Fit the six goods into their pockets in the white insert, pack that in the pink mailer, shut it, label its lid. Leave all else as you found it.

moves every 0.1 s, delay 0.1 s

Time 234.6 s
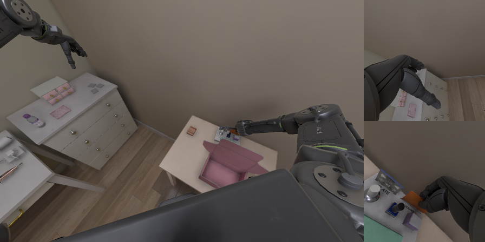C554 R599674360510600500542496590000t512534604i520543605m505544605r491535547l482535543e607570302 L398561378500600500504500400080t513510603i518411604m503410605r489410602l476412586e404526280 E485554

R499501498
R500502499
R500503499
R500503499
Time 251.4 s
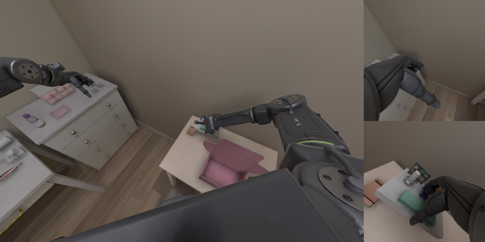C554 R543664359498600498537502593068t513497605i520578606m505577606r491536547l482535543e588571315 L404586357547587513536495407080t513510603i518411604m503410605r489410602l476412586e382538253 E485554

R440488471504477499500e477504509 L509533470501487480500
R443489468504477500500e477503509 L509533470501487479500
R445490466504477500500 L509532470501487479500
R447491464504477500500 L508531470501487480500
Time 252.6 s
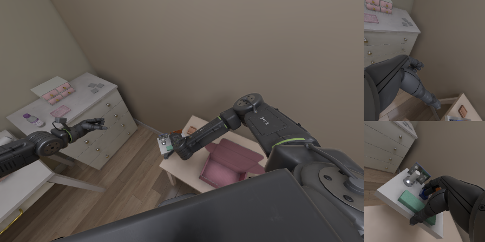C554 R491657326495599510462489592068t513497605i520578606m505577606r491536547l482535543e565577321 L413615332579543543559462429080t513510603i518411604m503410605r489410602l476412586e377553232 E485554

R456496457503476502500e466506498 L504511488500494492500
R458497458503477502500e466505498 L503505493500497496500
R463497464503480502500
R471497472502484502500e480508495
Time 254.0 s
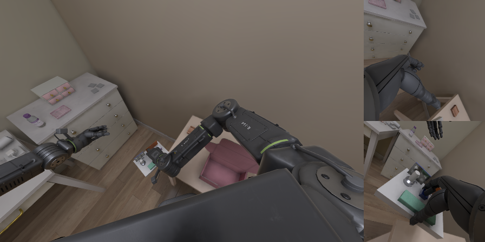C554 R468656305487598512429482568068t513497605i520578606m505577606r491536547l482535543e548582319 L414620328580534549560454434080t513510603i518411604m503410605r489410602l476412586e377560227 E485554

L503499500
hold
Rt499523502
hold
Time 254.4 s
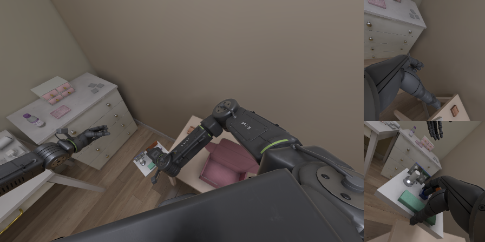C554 R468656305487598512429482568068t513497605i520578606m505577606r491536547l482535543e548582319 L415620328580534549560454434080t513510603i518411604m503410605r489410602l476412586e377560227 E485554

hold
hold
B499500496
Rt500522502 B496499488
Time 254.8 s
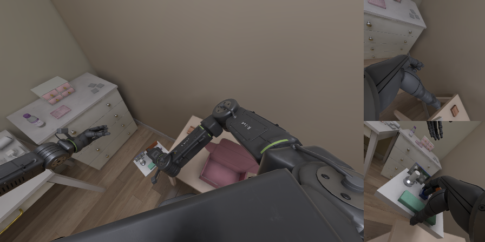C554 R468656305487598512429482568068t512497605i520578606m505577606r491536547l482535543e548582319 L415620328580534549560454434080t513510603i518411604m503410605r489410602l476412586e377560227 E485554

B493499477
B490499467
Rm499484498 B487499457
B485498449
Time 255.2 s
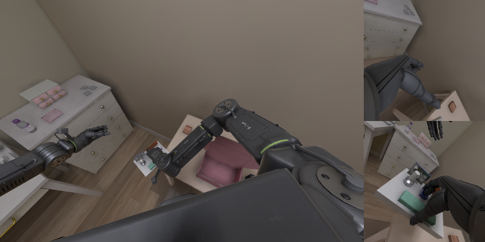C554 R468656305487598512429482568069t512496605i520578606m505577606r491536547l482535543e551582317 L415620328580534549560454434080t513510603i518411604m503410605r489410602l476412586e378560228 E485554

Rt501523502 B483498441
B481498435
B479498429
L502499498 B478497425
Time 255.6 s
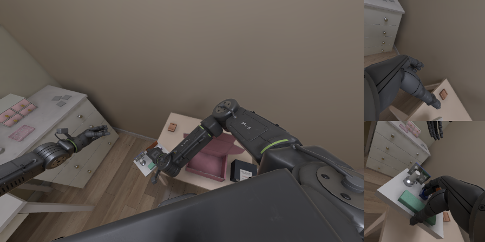C554 R468656305487598512429482568068t513497605i520578606m505577606r491536547l482535543e548582319 L415620328580534549560454434080t513510603i518411604m503410605r489410602l476412586e377560226 E485554

Rm500484498 B477497423
Rt499522501 B477498422
B477498422
B477498424
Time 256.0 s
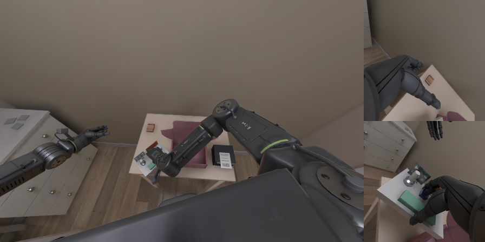C554 R468656305487598512429482568068t513497605i520578606m505577606r491536547l482535543e551582317 L415620328580534549560454434080t513510603i518411604m503410605r489410602l476412586e378560229 E485554

Rt500523502 B478498427
B480498431
B481498436
B483498444
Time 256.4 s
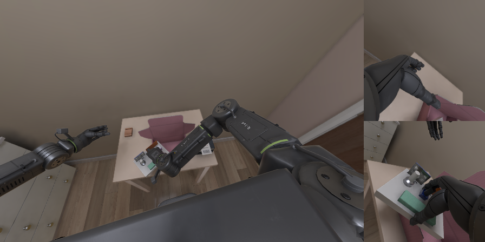C554 R468656305487598512429482568068t512496605i520578606m505577606r491536547l482535543e548582319 L415620328580534549560454434080t513510603i518411604m503410605r489410602l476412586e377560227 E485554

B486498452
B489499461
B491499470
B494499480
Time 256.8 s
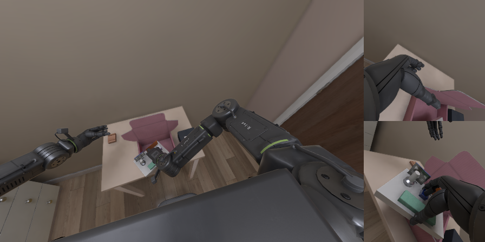C554 R468656305487598512429482568068t512496605i520578606m505577606r491536547l482535543e548582319 L414620328580534549560454434080t513510603i518411604m503410605r489410602l476412586e377560227 E485554

B497499490
hold
hold
R501499499
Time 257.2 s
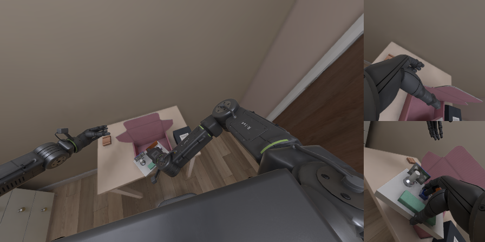C554 R468656305487598512429482568068t512496605i520578606m505577606r491536547l482535543e548582319 L415620328580534549560454434080t513510603i518411604m503410605r489410602l476412586e377560227 E485554

hold
hold
R502499499
hold
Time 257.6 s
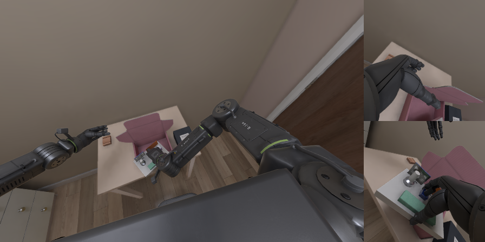C554 R468656305487598512429482568068t512496605i520578606m505577606r491536547l482535543e548582319 L415620328580534549560454434080t513510603i518411604m503410605r489410602l476412586e377560227 E485554

hold
Rt500523502
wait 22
R498501508500505500500e501506497
R495503517500510500500e501513493
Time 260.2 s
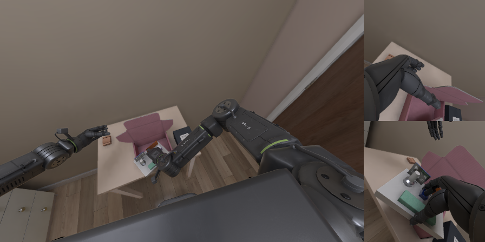C554 R468656305487598512429482568068t512496605i520578606m505577606r491536547l482535543e548582319 L415620328580534549560454434080t513510603i518411604m503410605r489410602l476412586e377560227 E485554

R492505526501514500500
R491506530501517500500t500522502
R490506532501518500500
R489506533501518501500
